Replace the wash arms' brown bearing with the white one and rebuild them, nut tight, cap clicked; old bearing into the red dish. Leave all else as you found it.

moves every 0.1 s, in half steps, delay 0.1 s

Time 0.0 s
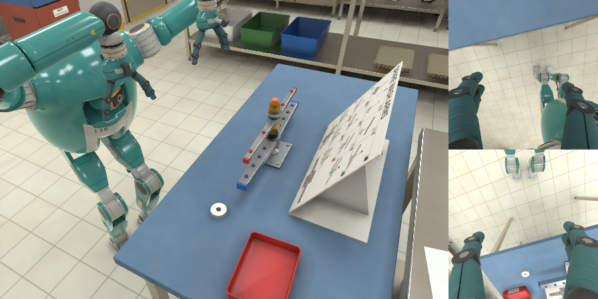C541 R428620440500600500567500574126t500425646i512574647m488574647e376574387 L483616512500600501432500427126t500575645i512426647m488426647e484588579

hold
R500492500e511516495 L500492500
R498476501e528532490 L498478501e500482500
R498462501498500499500e533530493 L498462501498500499500e500470500
R500460500e529520500 L500458500e503470497
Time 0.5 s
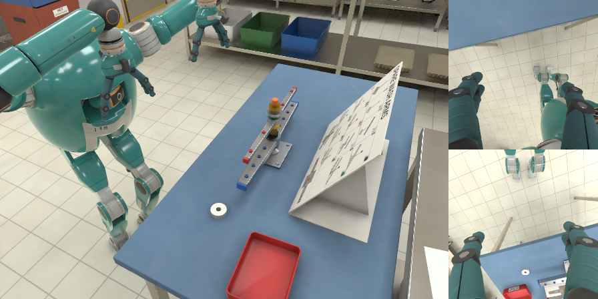C541 R427614440501600499567500574126t500425646i512574647m488574647e380578386 L483610512501600500432500427126t500575645i512426647m488426647e484585579

R500470500500500500500e526516503 L501468502e511480493
R502486499501500502500e521526503 L502486499501500502500e515500488
R502500499501500502500e517524502 L503504497503500503500e517516487
Le510514491
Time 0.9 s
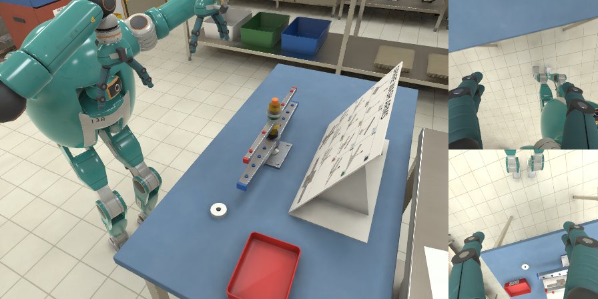C541 R428611440500600500567500574126t500425646i512574647m488574647e385583386 L483607512500600501432500427126t500575645i512426647m488426647e487583577

R500498500500500500500 L500498500
hold
hold
B504499503
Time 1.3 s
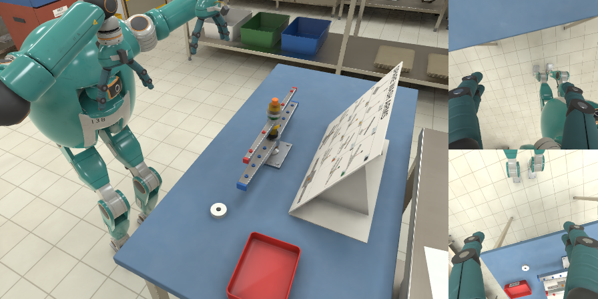C541 R428611440500600500567500574126t500425646i512574647m488574647e385583386 L483607512500600501432500427126t500575645i512426647m488426647e487584577

B513497510
B527494520
B540491529
B550489537
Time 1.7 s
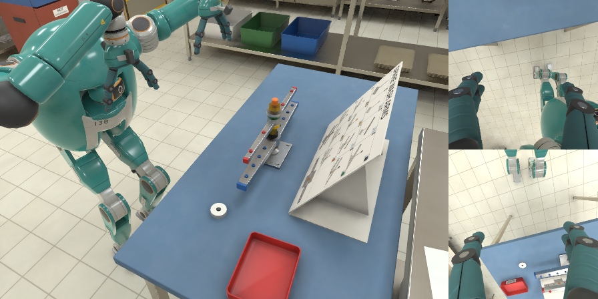C541 R439611434501600500562500578126t500425646i512574647m488574647e397583379 L490607509500600501437500423126t500575645i512426647m488426647e489583575

B556488543
B560488545
B561488546
B558488544
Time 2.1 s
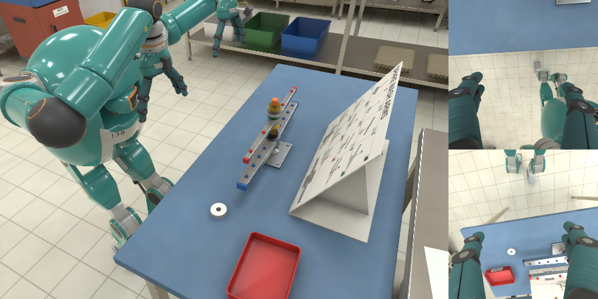C541 R465611423500600500551500586126t500425646i512574647m488574647e430583364 L505607505500600501448500415126t500575645i512426647m488426647e494583570

R502500500 B552489539
B543491532
B532493524
B519496515
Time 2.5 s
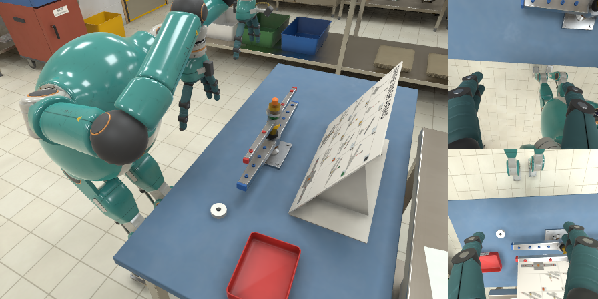C541 R482611418500600500544500590126t500425646i512574647m488574647e456583355 L515607503499600501455500411126t500575645i512426647m488426647e499583567

hold
hold
hold
hold
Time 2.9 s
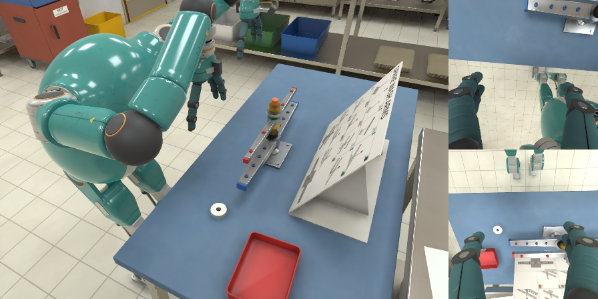C541 R483611419500600500543500590126t500425646i512574647m488574647e458583354 L515607503500600501456500410126t500575645i512426647m488426647e499583567

hold
hold
hold
hold
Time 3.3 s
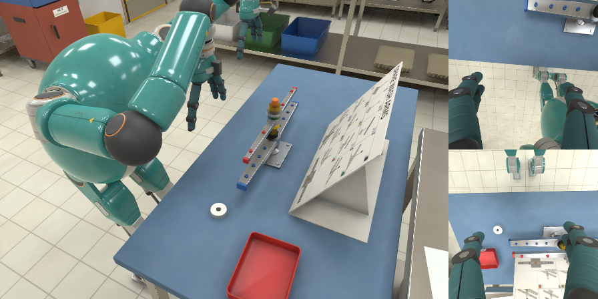C541 R483611418500600500543500590126t500425646i512574647m488574647e458583354 L515607503500600501456500410126t500575645i512426647m488426647e500583567

E488502
E464506
E438510
E425512
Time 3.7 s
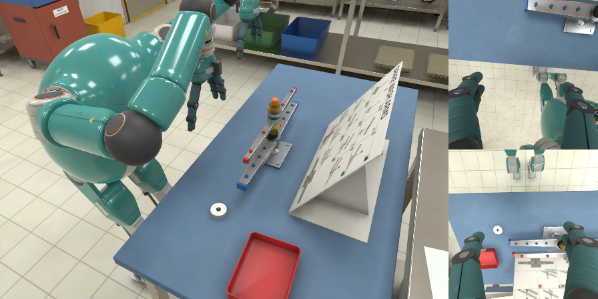C541 R483611418500600500543500590126t500425646i512574647m488574647e458583354 L515607503500600501456500410126t500575645i512426647m488426647e500583566

E436511
hold
hold
hold
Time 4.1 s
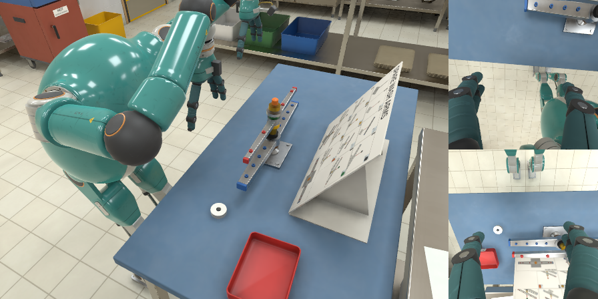C541 R483611418500600500543500590126t500425646i512574647m488574647e458583354 L515607503500600501456500410126t500575645i512426647m488426647e500583566

hold
hold
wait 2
R503500489501494497500t500507500i500493500m500493500e485492486 L502498487500492500500t500492500i500508500m500508500e512500490
R505500471502486493500t500512500i500488500m500488500e467484469 L505498471500480500500t500488500i500512500m500512500e526498475
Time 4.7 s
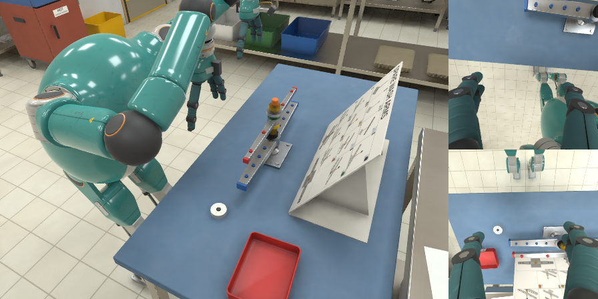C541 R484611417502600501540499592123t500429646i512569647m488569647e457582353 L515607501500600501460500408123t500571646i512431647m488431647e500583566

R512500446504476486500t500511500i500489500m500489500e443480447 L510496446500464500500t500489500i500511500m500511500e543498457
R518500423507466481500t500509499i500490499m500490499e419482431 L514494426500448500500t500491500i500511500m500511500e553490437
R522500403509456476500t500507500i500489500m500489500e408506420 L517494407502436499500t500493500i500511500m500511500e560486418
R524502392510450472500t500506500i500489500m500489500e404536421 L519496395500426500500t500494500i500511500m500511500e548468413
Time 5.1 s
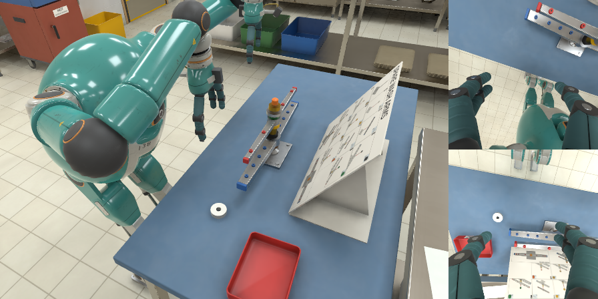C541 R488611399516598509513489599097t500441646i512555647m488555647e441580340 L519606484499600501500501400096t500559646i512445647m488445647e511582552

R524506385509446470500t500506500i500488500m500488500e400550429 L520498393499424498500t500494500i500511500m500511500e532454416
R525510387509444468500t500507500i500489500m500489500e399550440 L521498395499424498500t500494500i500511500m500511500e523452419
R524522392509444468500t500507500i500489500m500489500e407558452 L522500397499430498500t500493500i500511500m500511500e523464413
R524538398509446470500t500508500i500495500m500495500e420560465 L522502397499436498500t500492500i500511500m500511500e522478411
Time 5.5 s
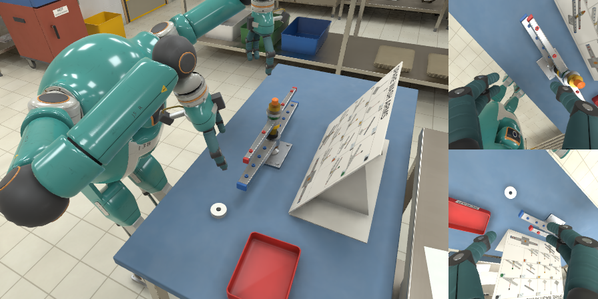C541 R494613379530593523475484595078t500448646i512544647m488544647e420592326 L523606464499600501546501411079t500552646i512456647m488456647e518572533

R522554409509454474500t500508500i500495500m500495500 L520504399497440499500t500491500i500512500m500512500
R519564421505462477500t500509500i500496500m500496500 L519506402497442499500t500491500i500512500m500512500
R517570434504466480500t500509500i500496500m500496500 L519508408499446498500t500491500i500512500m500512500
R514570445505470482500t500504499i500494499m500494499 L515508415499450498500t500491500i500506500m500506500
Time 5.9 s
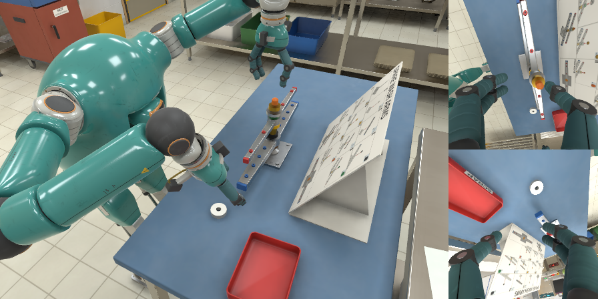C541 R498626361536585538445486582063t500458646i512538647m488538647e409602323 L527607443500600501579501439055t500542646i512470647m488470647e521570513

R509554462502478487500t500501500i500499500m500499500 L512506438497462499500t500489500i500506500m500506500
R505534477502486493500t500506499i500495499m500495499 L508504460497476499500t500488500
R503516491501494496500t500502500i500501500m500501500 L505502484t500497499i500503499m500503499
R501506497499498498500 Lt500489496i500510497m500510497
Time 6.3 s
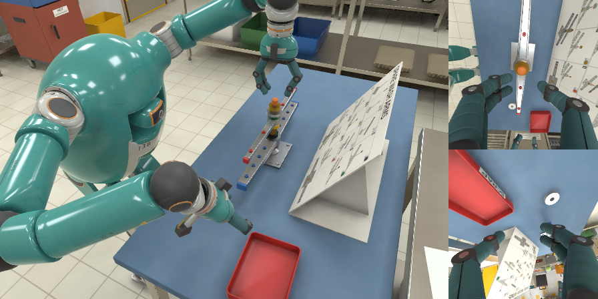C541 R500635355537582544435489575055t500463645i512535646m488535646e407608322 L529608433500600500590500456037t500531646i512476646m488476646e521570504

L500500500500500500500t500497500i500501500m500501500
Lt500489498i500506499m500506499
Lt500500501i500496501m500496501
Lt500500501
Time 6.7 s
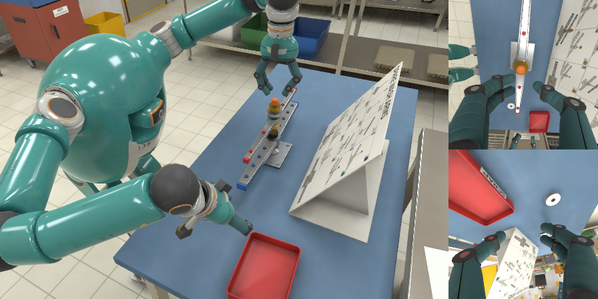C541 R500635355537582544435489575057t500462645i512536646m488536646e406608322 L529608433500600500590500456025t500522644i512480646m488480646e521570504

hold
hold
hold
L502510508500502500500t500497500i500502500m500502500
L504520518500504500500t500496499
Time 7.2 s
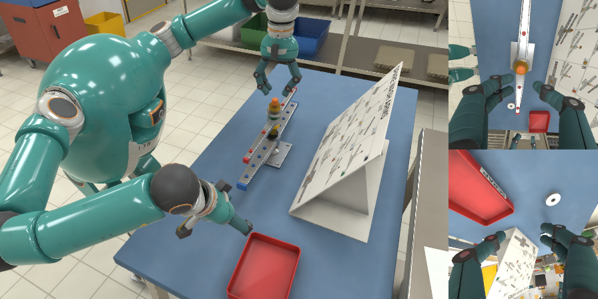C541 R500635355537582544435489575057t500462645i512536646m488536646e407608322 L529609434500600500590500455030t500524646i512477646m488477646e521570505

L504528520500504500500t500490497i500507498m500507498
L505532515500504500500t500497499i500501500m500501500
L503534510t500493498i500505499m500505499
L501526504t500504501i500498501m500498501
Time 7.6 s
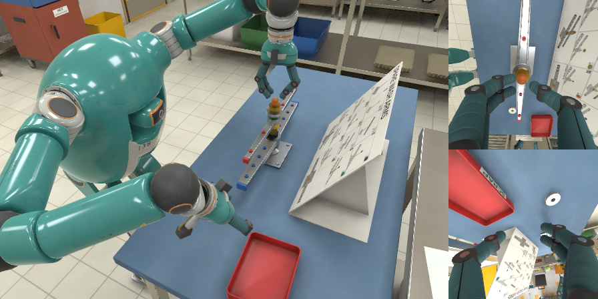C541 R500635355537582544435489575057t500462645i512536646m488536646e406608322 L530615437500600500588500453020t500518644i512481646m488481646e523573509

L500514500t500505502
hold
hold
hold
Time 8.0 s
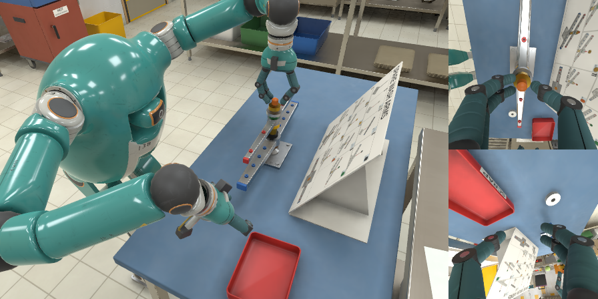C541 R500635355537582544435489575057t500462645i512536646m488536646e407608322 L530617437500600500588500453026t500522646i512479646m488479646e523574509

L500500500t500495500i500504500m500504500
hold
Lt500494499i500504500m500504500
Lt500495500i500504500m500504500
Lt500495500i500504500m500504500
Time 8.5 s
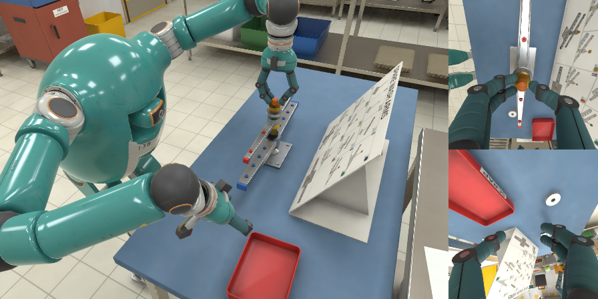C541 R500635355537582544435489575057t500462645i512536646m488536646e407608322 L530617437500600500588500453014t500515645i512484646m488484646e523574509

Lt500496500i500504500m500504500
Lt500501500i500504500m500504500
Lt500501500i500504500m500499500
Li500504501m500499500
Li500504501
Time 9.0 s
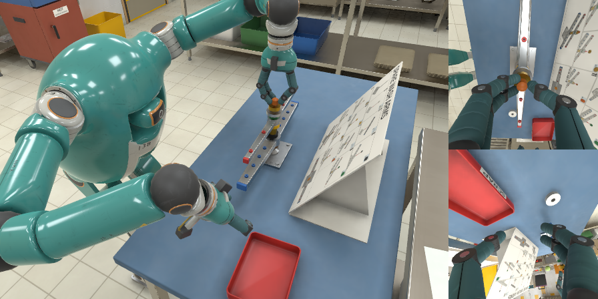C541 R500635355537582544435489575057t500462645i512536646m488536646e407608322 L530617437500600500588500453012t500516646i512489647m488485647e523574509

Lt500499500i500501500m500501500
Lt500491497i500505497m500506498
Lt500487494i500508495m500510496
Lt500487494i500509495m500510496
Lt500486494i500510496m500512496
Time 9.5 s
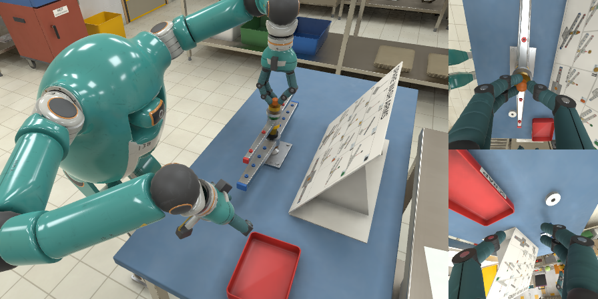C541 R500635355537582544435489575057t500462645i512536646m488536646e407608322 L530618437500600500588500453006t500513645i512492646m488487646e523574509

Lt500484493i500511496m500513495
hold
Lt500483492m500514494
L500496500
L500492500
L498486501
L498480501t500481490i500512494m500516493
L500482500t500483492i500511495m500515494
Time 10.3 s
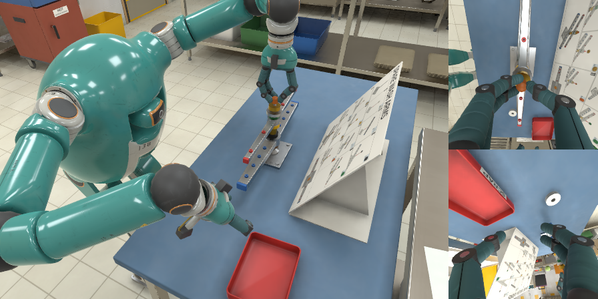C541 R500635355537582544435489575057t500462645i512536646m488536646e407608322 L530615437500600500588500453005t500512645i512493646m488487646e522573509

L502488499t500484492i500510495m500514494
L500492500i500509496
hold
L500500500
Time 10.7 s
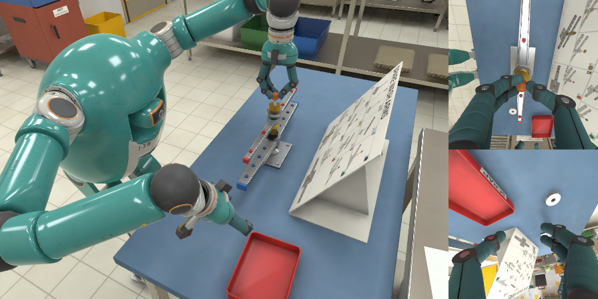C541 R500635355537582544435489575057t500462645i512536646m488536646e407608322 L530613437500600500588500453005t500512645i512493646m488486646e522572508

hold
hold
L497486499t500488495i500506498m500511496
L490472495t500491497i500504499m500509497
L468470485t500493498i500502499m500507498
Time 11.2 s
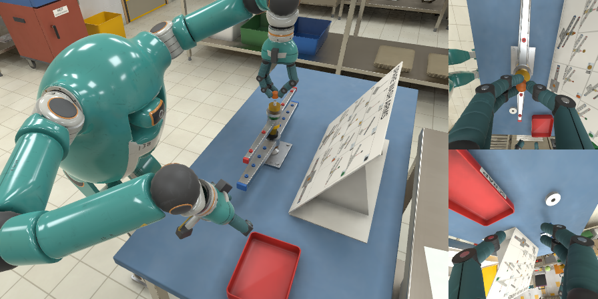C541 R500635355537582544435489575057t500462645i512536646m488536646e407608322 L529610437500600500588500453006t500512645i512492646m488486646e522571508

L443478474t500495498i500502499m500506498e489476478
L421490462t500495498i500501499m500505498e488476468
L406500454t500496498e487480458
L401512452t500497498i500501499m500505498
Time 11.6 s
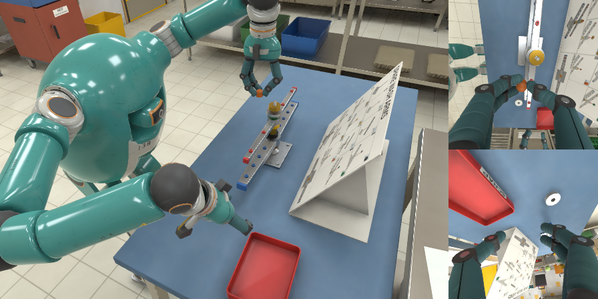C541 R500635355537582544435489575057t500462645i512536646m488536646e406608322 L511608428500600500588500453008t500513645i512491646m488486647e519566501

L405522451t500497499i500501500
L415542451t500497499i500500501m500504498
L430564453
L451584457t500497499
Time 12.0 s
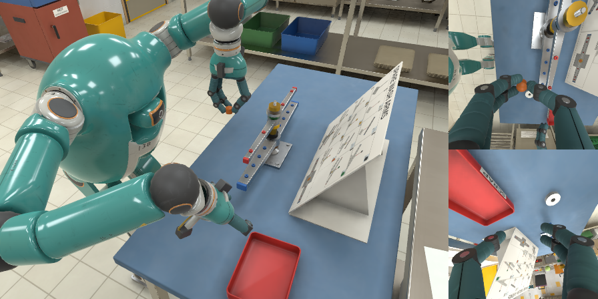C541 R500635355537582544435489575057t500462645i512536646m488536646e407608322 L494618417500600501588500453008t500514645i512491647m488486646e517567488

L468596460498500501500i500501499
L478602465i500500499
L481602468m500505499
L486602475t500496499i500501500
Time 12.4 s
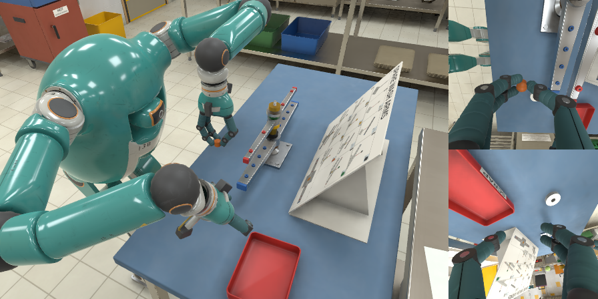C541 R500635355537582544435489575057t500462645i512536646m488536646e407608322 L489640410500600500588500453008t500514645i512491646m488486646e518577479

L491600484
L498588492m500505498e506542486
L499572498e503530491
L500552500
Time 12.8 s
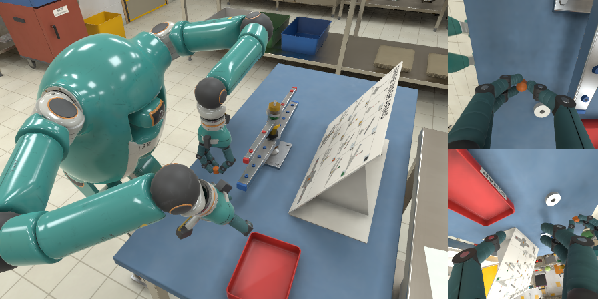C541 R500635355537582544435489575057t500462645i512536646m488536646e406607322 L488657408500600500588500453008t500513646i512491647m488486646e519586474

L500534500t500497499i500500499m500504499
L500518500
hold
L500500500
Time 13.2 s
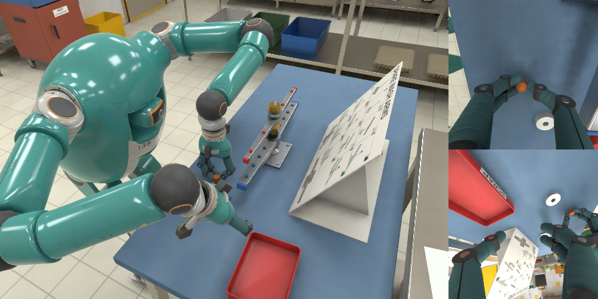C541 R500635355537582544435489575057t500462645i512536646m488536646e406607322 L488661408500600500588500453008t500513646i512490646m488485647e519588474

hold
hold
L500504500
L500508500
L500512500500502500500
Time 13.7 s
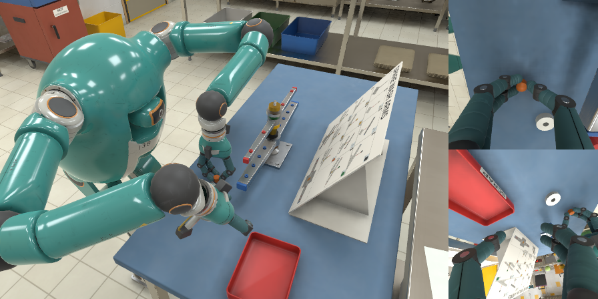C541 R500635355537582544435489575057t500462645i512536646m488536646e406607322 L488662408500600500588500453008t500513646i512490646m488485647e519589474

L500510500
L500500500
hold
hold
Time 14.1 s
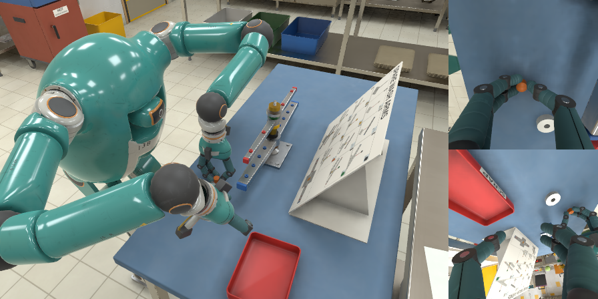C541 R500635355537582544435489575057t500462645i512536646m488536646e406607322 L488663408500600500588500452008t500513646i512491646m488486647e519589474

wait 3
Li500498500
hold
hold
Li500498500
hold
hold
Li500498500
hold
hold
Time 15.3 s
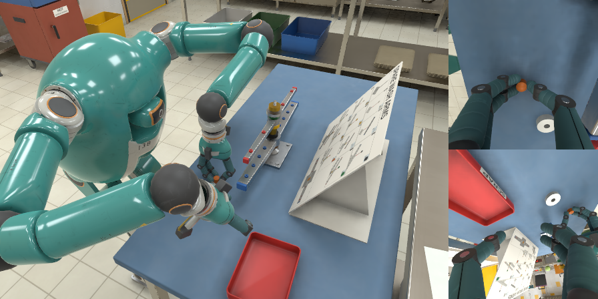C541 R500635355537582544435489575057t500462645i512536646m488536646e406607322 L488663408500600500588500453010t500513646i512487646m488486647e519589474

hold
L500500500t500499500m500502500
L500498500t500499500m500501500
L500498500500498500500t500502500i500499500m500499500
Lt500503500i500497500m500497500
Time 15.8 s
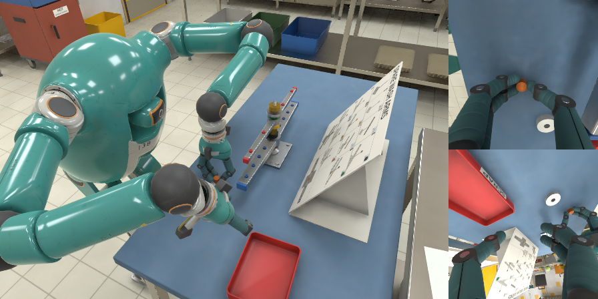C541 R500635355537582544435489575057t500462645i512536646m488536646e406607322 L488663408500600500588500453011t500514646i512486646m488485647e519589474

Lt500504500i500496500m500496500
Lt500509500i500491501m500492500
Lt500515500i500485501m500487500
Li500488501
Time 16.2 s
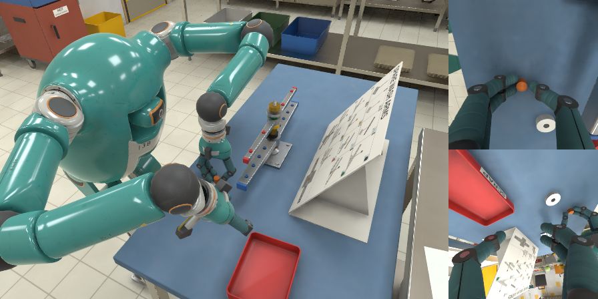C541 R500635355537582544435489575057t500462645i512536646m488536646e406607322 L488663408500600500588500453024t500521646i512480646m488479647e519589474

hold
Li500497500
hold
L500490500
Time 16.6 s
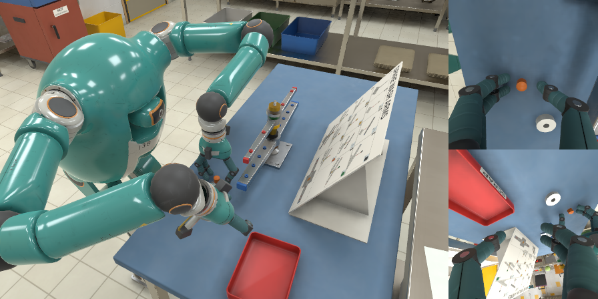C541 R500635355537582544435489575057t500462645i512536646m488536646e406607322 L488662408500600500588500453044t500531646i512470647m488470647e519589474

L498478501
L498456501
L501436502
L506418505
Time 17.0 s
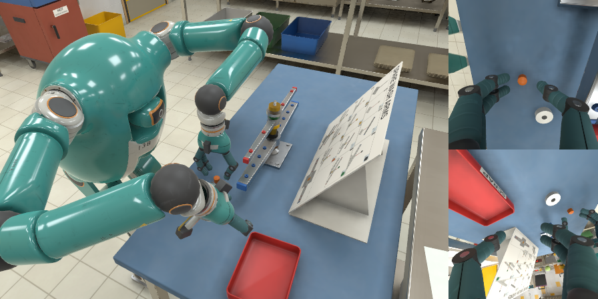C541 R500635355537582544435489575057t500462645i512536646m488536646e406607322 L488651409500600500588500453044t500531646i512470647m488470647e519584475

L507410508500506500500
L508422512500540500500
L511440513502580499500
L514448517502602499500
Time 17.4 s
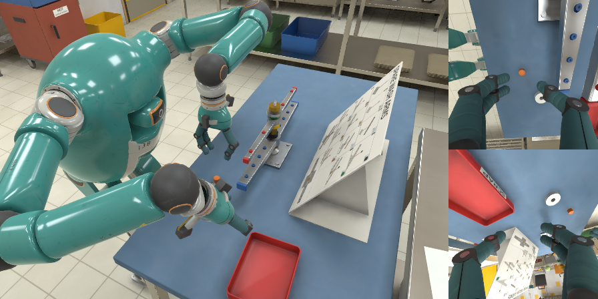C541 R500635355537582544435489575057t500462645i512536646m488536646e406607322 L490637411500600499571500429044t500531646i512470647m488470647e519578479

L517446520502608499500
L518444524502610499500
L521442525503610501500e505492523
L522444524503610501500e503488522
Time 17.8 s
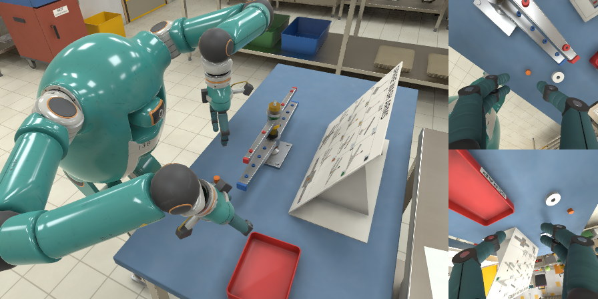C541 R500634355537582544435489575057t500462645i512536646m488536646e406607322 L495623416500600500487500401044t500531646i512470647m488470647e520577484

L522448524502610499500e504494520
L525456526502610499500e505502517
L531458524500610500500e502486525
L536468526500608500500e503488529
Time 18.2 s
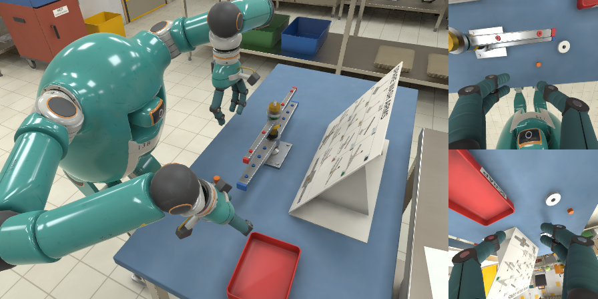C541 R500635355537582544435489575057t500462645i512536646m488536646e406607322 L500615421500600500425500434044t500531646i512470647m488470647e521575489

L541470529500608500500e506500525
L549480529502610499500e511518522
L555486529502610499500e511520522
L558492530502610499500e511520528
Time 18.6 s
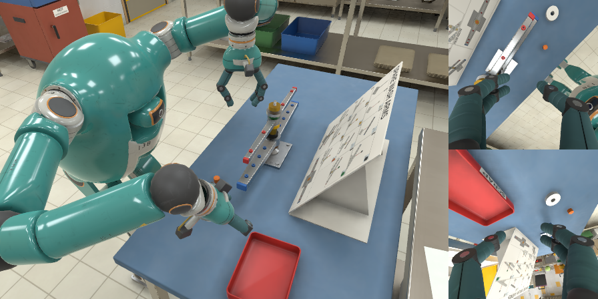C541 R500635355537582544435489575057t500462645i512536646m488536646e406607322 L510610427500600500400500508044t500531646i512470647m488470647e523577495

L560500531502610499500
L562500531500610500500
L562504531500608500500
L554512525502594499500e505504530
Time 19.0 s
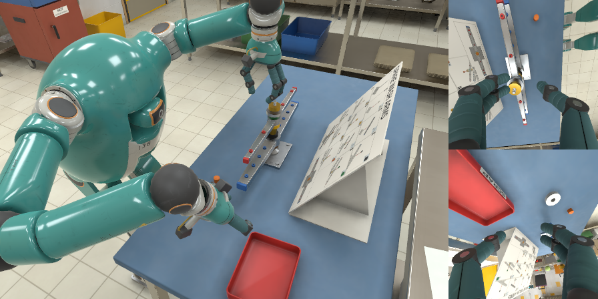C541 R500635355537582544435489575057t500462645i512536646m488536646e406607322 L523610434499600500437500578044t500531646i512470647m488470647e525583501

L542522520502578499500e499484536
Re500496500 L525534513500548500500e496482533
L513548507499520498500e500496525
L505548503e502508514
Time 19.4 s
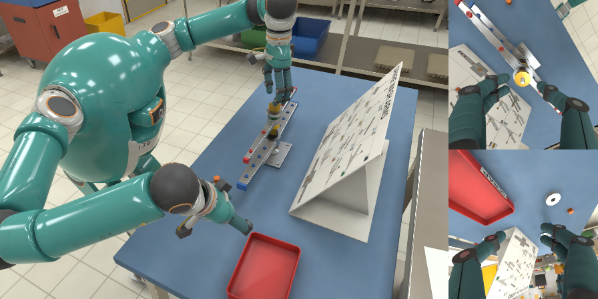C541 R499635356537582544435489575057t500462645i512536646m488536646e406607322 L529618437500600500471500596044t500531646i512470647m488470647e525581508

L502528499e501504510
L500518500
L500504500
hold
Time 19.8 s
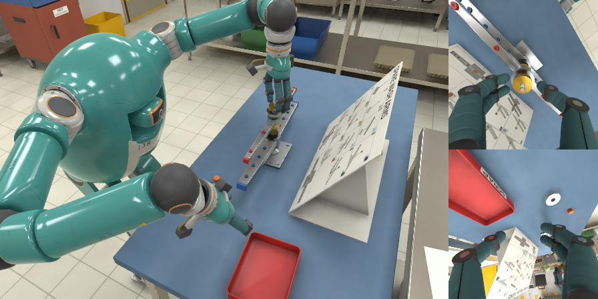C541 R500635355537582544435489575057t500462645i512536646m488536646e406607322 L530622437500600500471500596044t500531646i512470647m488470647e525582509

hold
L499504498
L499508498
L499506498501500502500
hold
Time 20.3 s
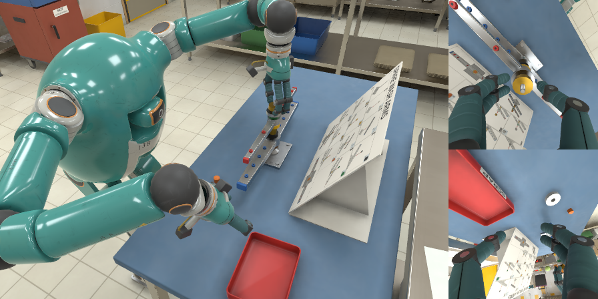C541 R500635355537582544435489575057t500462645i512536646m488536646e406607322 L530623437500600500471500596044t500531646i512470647m488470647e526582509

hold
Lt500495500i500505500m500505500
L499500498500498500500t500487500i500513500m500513500
Lt500487500
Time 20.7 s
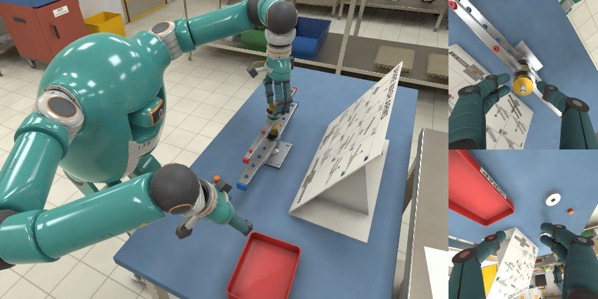C541 R500635355537582544435489575057t500462645i512536646m488536646e406607322 L530623437500600500471500596040t500529646i512472647m488472647e526582508

L500500500500498500500t500491497i500507498m500507498
L499500498499488498500t500483492i500511495m500511495
L499500498500472500500t500481492i500511495m500512495
L499498498498436501500t500477490i500515495m500516494
